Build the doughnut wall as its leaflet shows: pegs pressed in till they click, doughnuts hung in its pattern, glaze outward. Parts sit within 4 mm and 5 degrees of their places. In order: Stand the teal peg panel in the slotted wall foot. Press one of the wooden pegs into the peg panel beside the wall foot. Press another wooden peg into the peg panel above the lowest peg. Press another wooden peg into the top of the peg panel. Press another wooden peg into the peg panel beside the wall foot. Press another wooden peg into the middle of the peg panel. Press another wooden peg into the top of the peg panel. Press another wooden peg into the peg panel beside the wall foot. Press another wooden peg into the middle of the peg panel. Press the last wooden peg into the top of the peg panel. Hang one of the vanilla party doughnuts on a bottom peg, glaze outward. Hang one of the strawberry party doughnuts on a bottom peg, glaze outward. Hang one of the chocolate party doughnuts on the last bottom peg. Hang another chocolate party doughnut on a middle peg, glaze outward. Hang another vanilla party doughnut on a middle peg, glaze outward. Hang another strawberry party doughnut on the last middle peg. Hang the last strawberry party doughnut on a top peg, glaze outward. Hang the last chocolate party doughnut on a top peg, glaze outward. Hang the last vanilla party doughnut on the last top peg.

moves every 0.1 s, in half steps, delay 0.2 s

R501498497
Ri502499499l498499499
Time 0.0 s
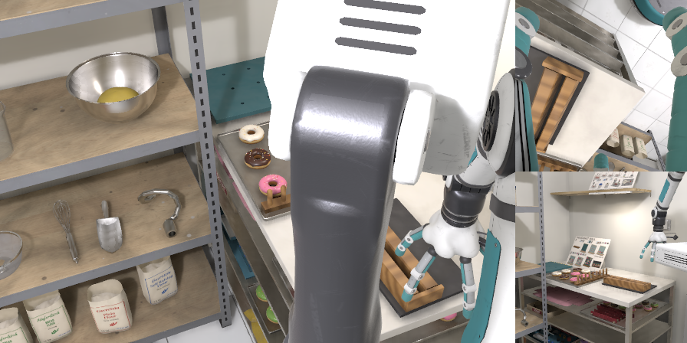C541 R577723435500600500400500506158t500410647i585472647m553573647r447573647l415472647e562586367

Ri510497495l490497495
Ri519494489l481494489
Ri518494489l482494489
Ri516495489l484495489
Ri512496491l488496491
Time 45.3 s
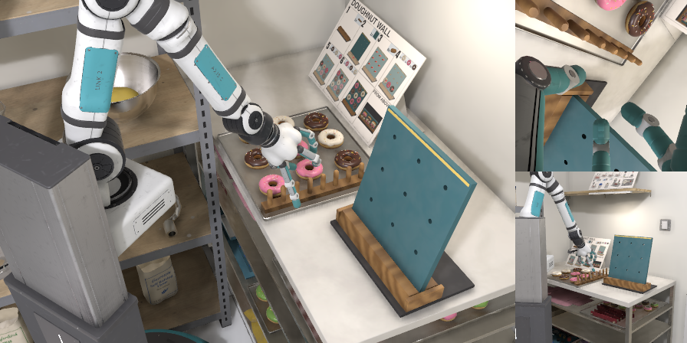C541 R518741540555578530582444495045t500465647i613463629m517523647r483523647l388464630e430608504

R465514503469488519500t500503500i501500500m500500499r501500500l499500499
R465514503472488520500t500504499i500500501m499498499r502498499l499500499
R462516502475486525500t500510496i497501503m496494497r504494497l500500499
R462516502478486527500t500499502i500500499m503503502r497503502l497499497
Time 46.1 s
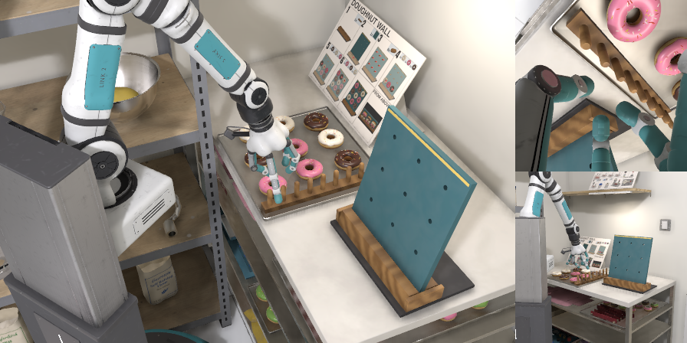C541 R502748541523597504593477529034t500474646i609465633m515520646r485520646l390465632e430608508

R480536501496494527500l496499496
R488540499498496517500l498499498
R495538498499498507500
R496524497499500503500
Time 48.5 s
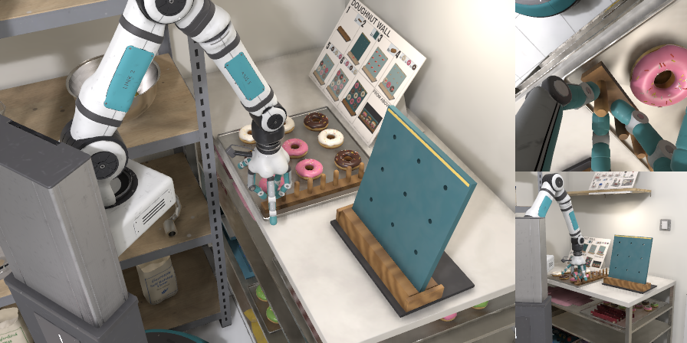C541 R497768541500600500593500537016t500485647i613464629m510514647r491513647l391465633e450618518

Rt500501499m497495499r501499499
Rt500513492i497501502m493490493r508489492l498499498
R499496498t500525482i495501505m487482485r514480484l501500500
R499476498t500530478i494502505m484479481r516477481l504501503
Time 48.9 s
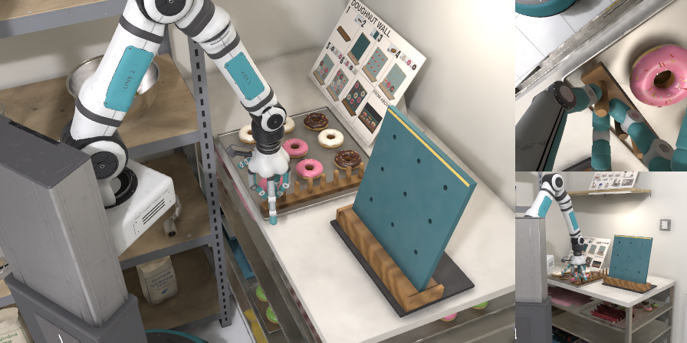C541 R497768541500600500593500537011t500487648i613464629m508511648r492511648l391465633e450618518

R498454496t500524483i494502505m487483486r513482485l505502504
R502434492501500497500i493502506l504501503
R509426484501500493500i495502504l502500501
R522436465501498481500l501500500
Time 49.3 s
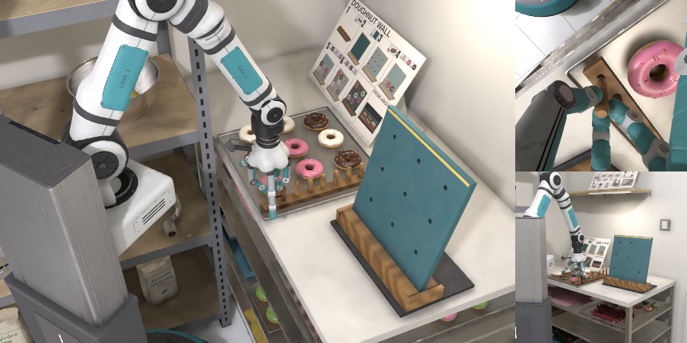C541 R497762541500600500593500537008t500488646i604466637m507510647r493509647l398467639e446616516

R534454448503498471500t500525482i498501501m487482485r514481484
R543474436504498466500t500527480m486480483r515480483
R547490432505500463500t500528479i498500501m485479482r515479482
R551500430505500463500t500530476i496501502m483477479r517476479l496499497
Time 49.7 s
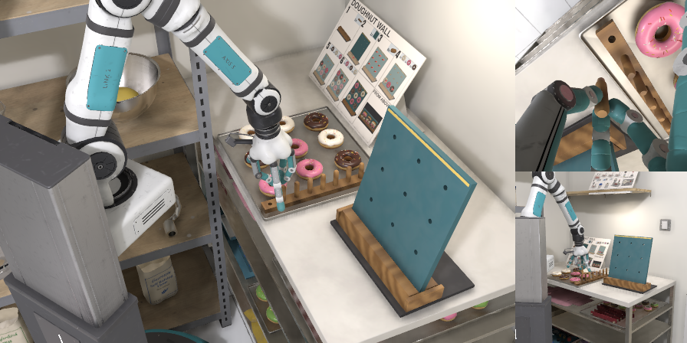C541 R503750533516599502591484538008t500488646i600468640m507510647r493509647l404469643e434609508

R554500426507500462500t500532474i495501503m482476478r517475478
R556500423510500463500
R559500419511502465500i496501502
R560498413513502466500
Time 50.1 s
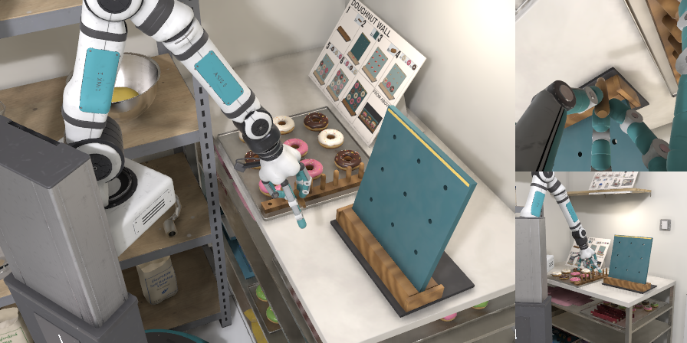C541 R514749518542591507584459536007t500489646i596469642m507510647r493509647l405469643e432608502

R560498413513502466500
R560498416515500465500i498501501
R561500418516500466500
R557502420519500467500
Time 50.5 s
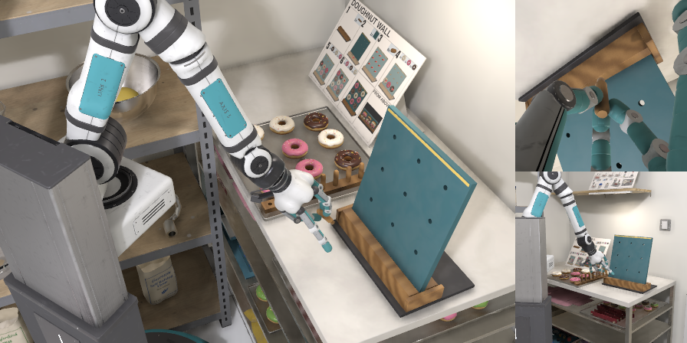C541 R527749501563576514571436531007t500489646i592470644m507510647r493509647l405469643e439611496

R554502423519498467500i498501501
R552500427519496467500
R549500431520496469500
R548502436518494470500
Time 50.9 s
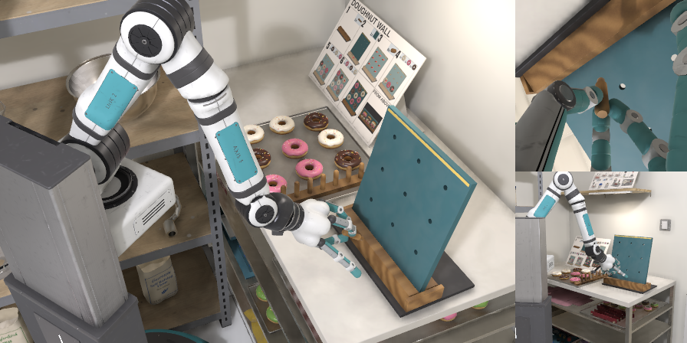C541 R540749484579557525553418522007t500489646i591471645m507510647r493509647l405469643e452618483

R547504443515492469500
R548504454513492473500
R547506466510494476500
R544506485507496483500
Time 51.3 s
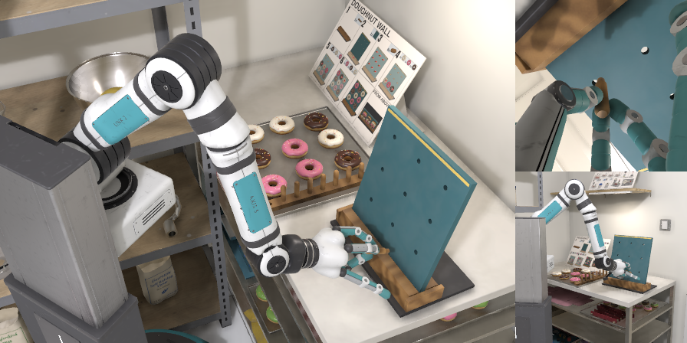C541 R551749471587535535532406513007t500489646i590471645m507510647r493509647l405469643e463630468

R538506500503496489500
R523502506
hold
hold
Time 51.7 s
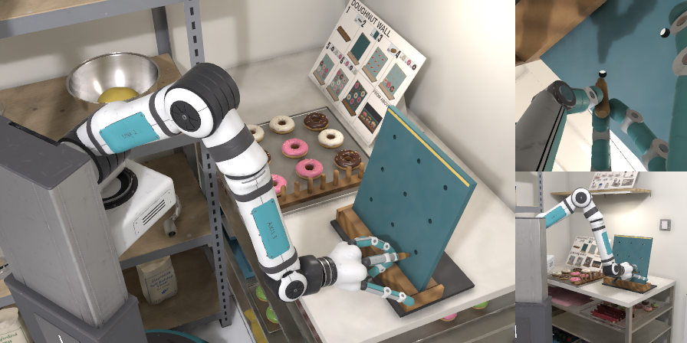C541 R560750468589523540521403510007t500489646i590471645m507510647r493509647l405469643e470641462

hold
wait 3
R497498504
hold
hold
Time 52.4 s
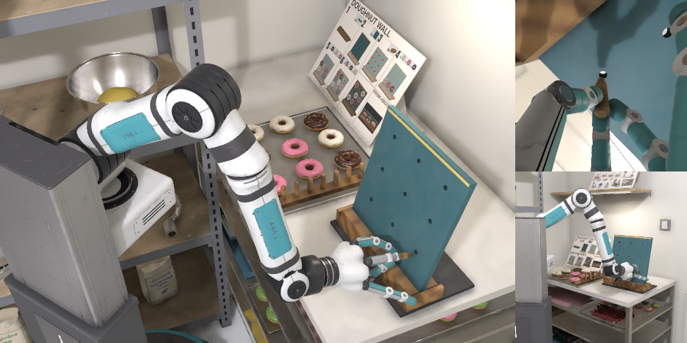C541 R560750468589524539522403510007t500489646i590471645m507510647r493509647l405469643e470641462

hold
R505502504503500496500
R509504509
R512504510503498496500
R513500507t500531475i499500500m482476477r517476478
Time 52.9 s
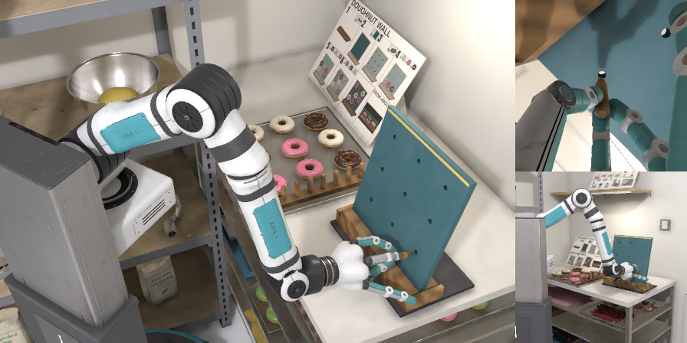C541 R561750469589522540521403509007t500489646i590471645m507510647r493509647l405469643e471642462

R510500506
R510500506
R510500506
R510502506
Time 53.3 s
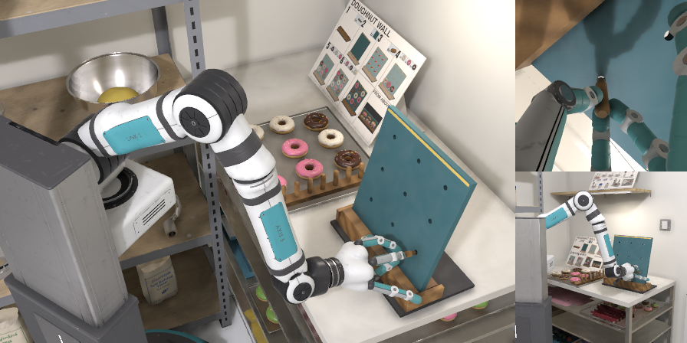C541 R564751470589521541519402508007t500489646i589471645m507510646r493509647l405469643e473644463

R511502508
R514502509
R514502509
R514502509
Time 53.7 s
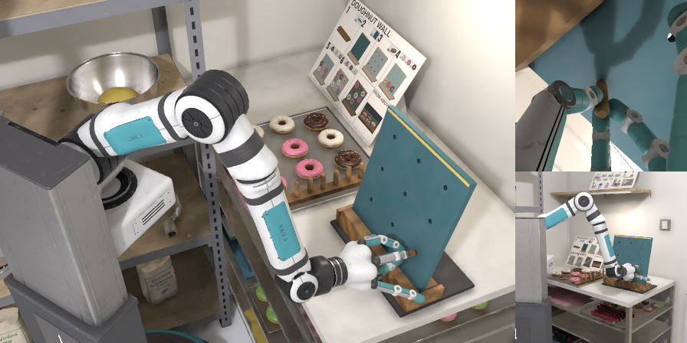C541 R565752471589521540519402508007t500489646i589471645m507510646r493509646l405469643e474645463

hold
hold
R512502510
R514502509
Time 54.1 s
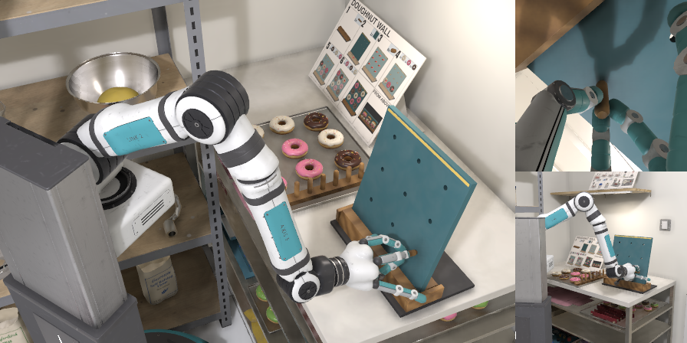C541 R566752471589520540519402508007t500489646i589471645m507510646r493509646l405469643e474646464

R514502509
Rm483476478r518476477
hold
hold
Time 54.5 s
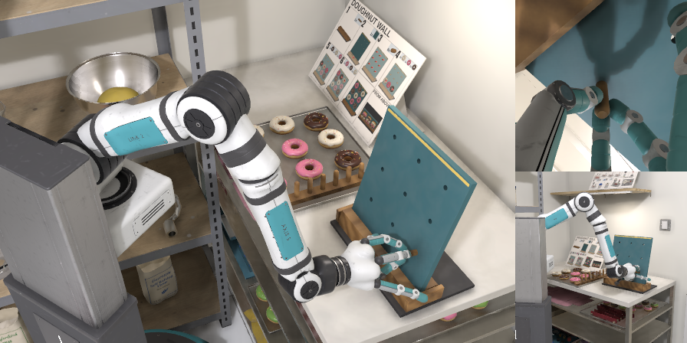C541 R567752471589520540519402508007t500489646i589471645m507510646r493509646l405469643e475646464

R504500507t500517489m491487490r510487490l497499498
R500500504t500499500m499500500r500499500l499500500
R499500503m500501500r499500500
R499500503
R498500501t500500499m500500499r500500499
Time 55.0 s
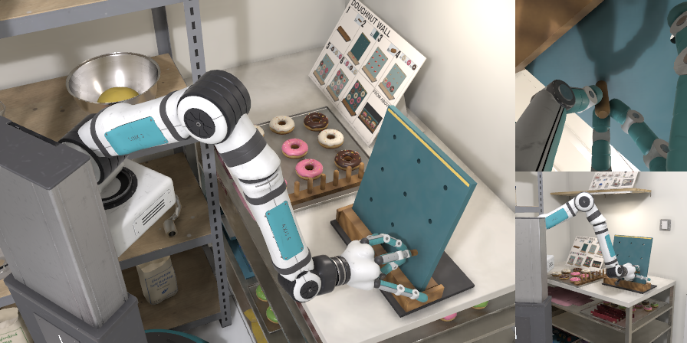C541 R567752471589521540519402508010t500487646i589471645m508511647r493510647l405469643e475646464

R493498499t500499499i502499499r500501499
R481494494498500501500t500495500i506498497m503503499r497504499l496499497
R465490489499502503500t500491500i514495492m506506499r495508499l490497493
R449484489497504506500t500489501i516495490m508510500r493511500l487496491
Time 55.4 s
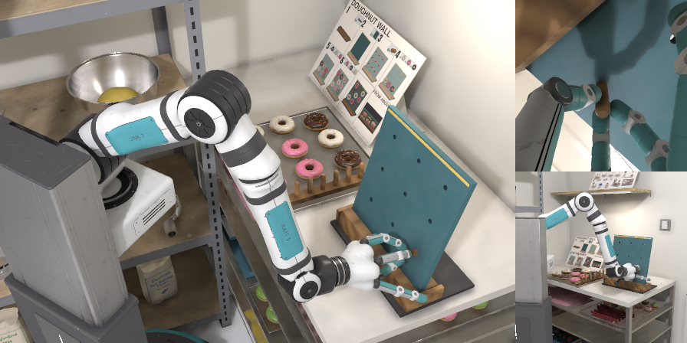C541 R566752471589521541519402508013t500486646i590471645m508513647r491512647l405469643e474645464

R438482494494504510500t500491501i514495490m506508501r494508501l488496490
R436484516490506519500i511497492m503504501l492497493
R441490538486508525500t500498500i507498494r499501500l494498494
R449494557484508529500i504499496l494498494
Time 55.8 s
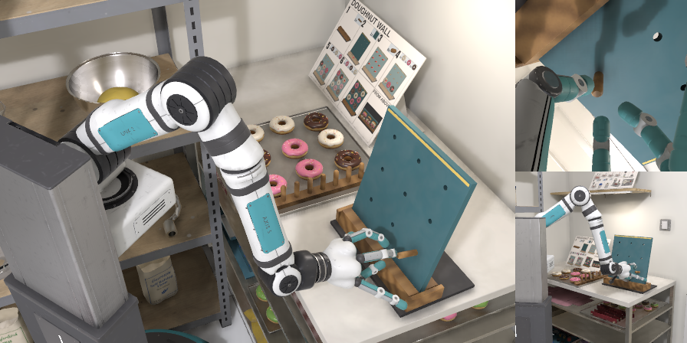C541 R555750470589528537525404511036t500474647i606465634m516521646r485521647l393466635e469638463

R456496566483506532500i502499498l496499496
R459498572481506533500
R455498574480504531500
R453498577480502531500
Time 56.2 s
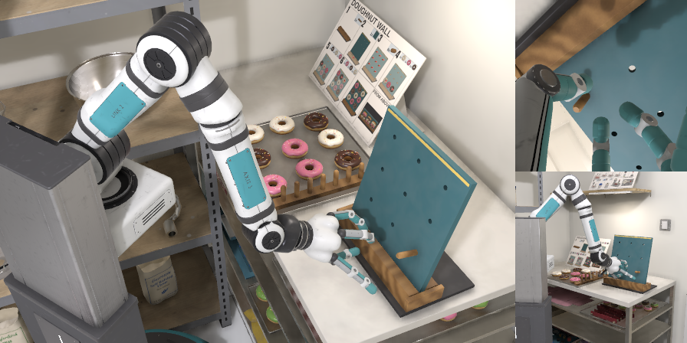C541 R545749481582550528546414519037t500473647i612463629m516522647r484522646l391465633e459624475

R452498580481502533500
R451498583481500533500
R449498584481498533500
R449500584484498534500
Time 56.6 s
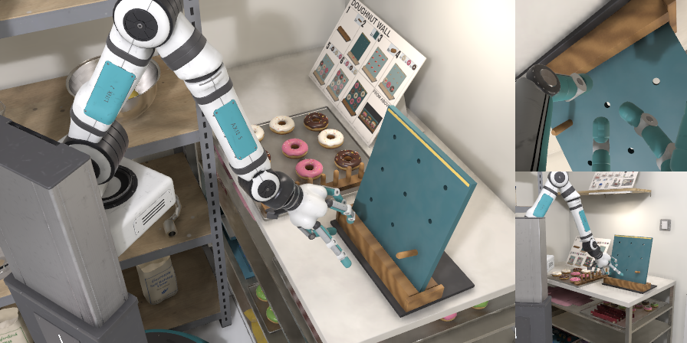C541 R534750498568571517565430529037t500473647i612463629m516522647r484522646l391465633e448615490

R449500584487500534500
R451500583488500536500
R451502583489500535500
R453504582492500536500
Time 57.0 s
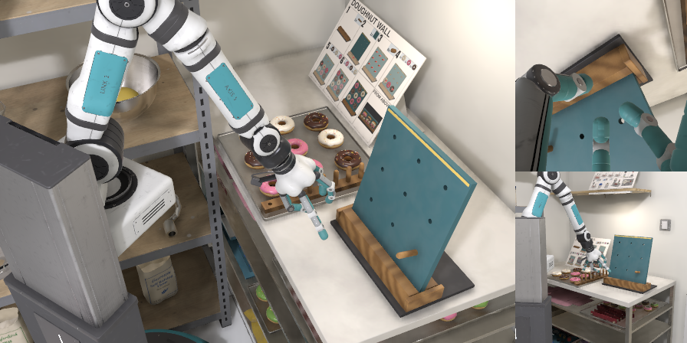C541 R523750515548587509580452537037t500473647i612463629m516522647r484522646l391465633e439610501

R455504578493502538500
R459502572495502537500
R463504567496502536500
R468516555499502532500
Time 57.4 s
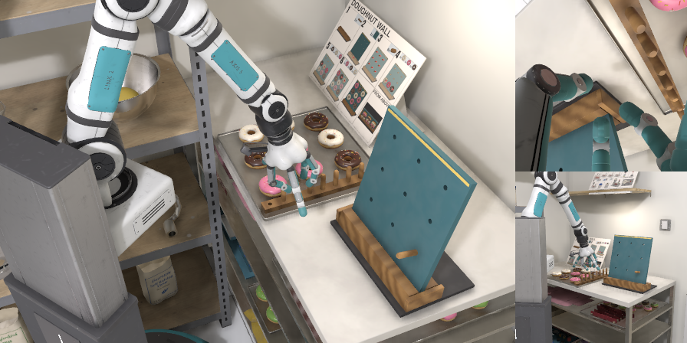C541 R513750532524597502590477538037t500473647i612463629m516522647r484522646l391465633e437610507

R476528544499502528500
R485536526500502518500
R494536510500502509500
R498524501
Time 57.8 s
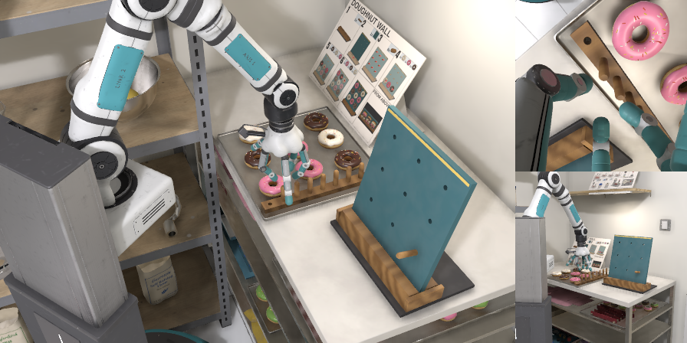C541 R506755544502600500593498537037t500473647i612463629m516522647r484522646l391465633e444614514

hold
hold
hold
hold
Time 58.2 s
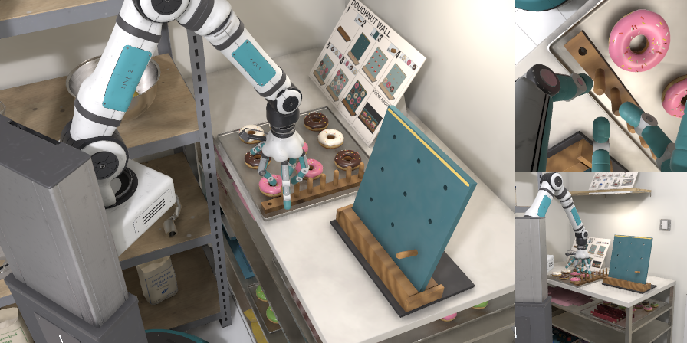C541 R506759545500600500593500536037t500473647i612463629m516522647r484522646l391465633e448617517

hold
R500498496
hold
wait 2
R499512498t500504500m498497500r502498500l496498496
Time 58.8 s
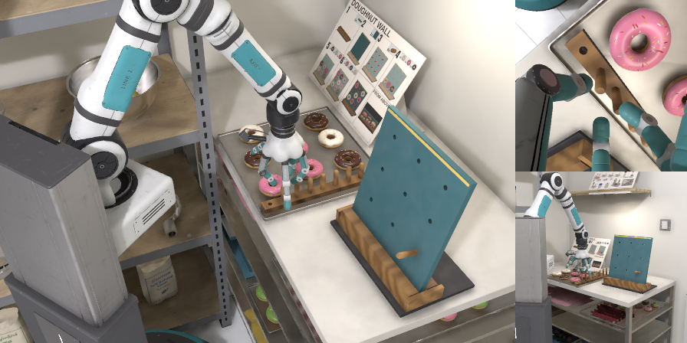C541 R506759544500600500593500536037t500473647i612463629m516522647r484522646l391465633e448617516

R496528497500498500500t500505500m497496500r503496500
R496534497t500505500m497496500
R499532498t500505500m497496500r503496500
R499526498t500505500m497496500r503496500
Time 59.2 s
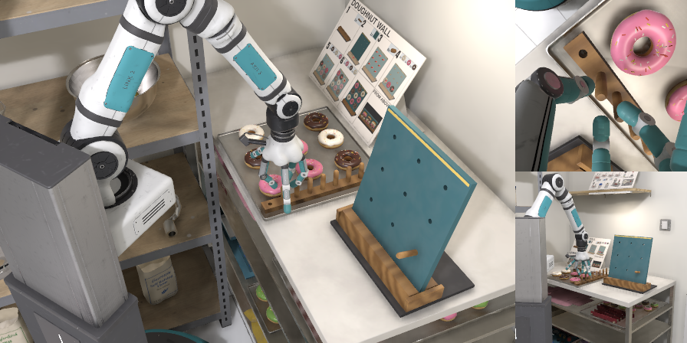C541 R505763544500600500593500537031t500477647i612463629m514519647r486519647l390464632e450618517

R499516498t500505500m497496500r503496500
R499506498t500505500m497496500r503496500
Rt500505500m496495500r503496500
Rt500505500m496495500r503496500
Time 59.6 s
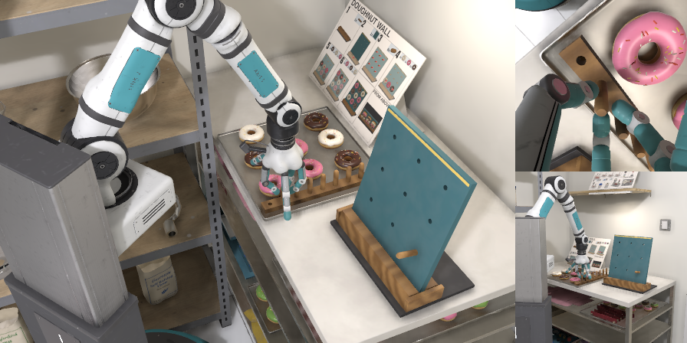C541 R505768544500600500593500537020t500483647i612463629m511515647r489515647l389464631e454621519

Rt500505500m496495500r503495500
Rt500501499m499499499r502497499
Rt500513492i498501502m492490492r507490493l500500499
R499496498t500525482i494502505m486481484r513482485l502501502
